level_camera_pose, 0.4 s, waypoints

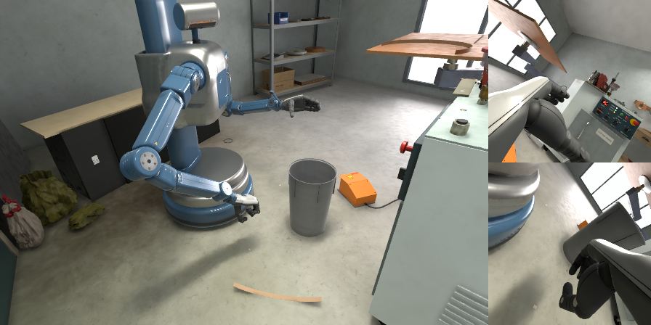R -21 1016 1104, 19 97 -15, 77 -5 63, 10, tips 24 44 154, 25 89 157, 9 62 106, -14 57 94, -30 55 85. L 330 564 1537, 19 10 -98, -92 35 -14, 136, tips 21 15 175, 30 -148 177, 6 -149 178, -18 -150 173, -40 -147 146. Camera 1204, -3 51 86, 100 5 0
R495754526519597485577495563010t500500500i500500500m500500500r500500500l500500500 L583641634519510402408535486136t500500500i500500500m500500500r500500500l500500500

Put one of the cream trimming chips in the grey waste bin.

R495789510499600501576500565010m500501500
